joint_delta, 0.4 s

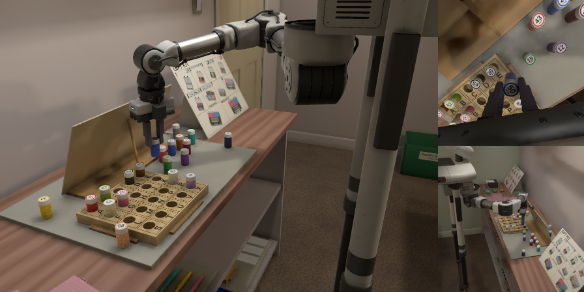R joints 70 99 -94 122 -88 82 -97, 659 -79 137, 5 -5 -100, -53 -85 1, 25. Torso joints 673. Base. Camera 188 767 525, 29 -87 -39, -95 -31 -1

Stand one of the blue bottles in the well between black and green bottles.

R347502500439512510591492 B500500500
